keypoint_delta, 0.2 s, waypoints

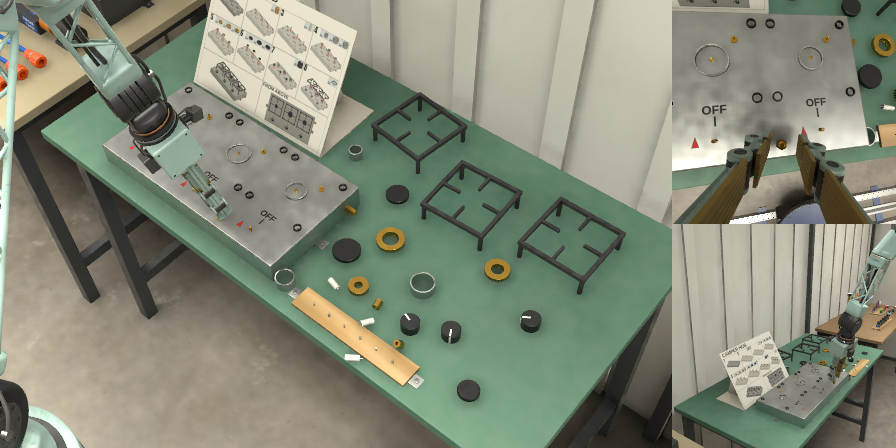R -331 1328 1149, 28 96 5, 56 -12 -82, 39. Camera 1435, -5 78 63, 100 6 0

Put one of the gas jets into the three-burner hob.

R510499501480502495483506497
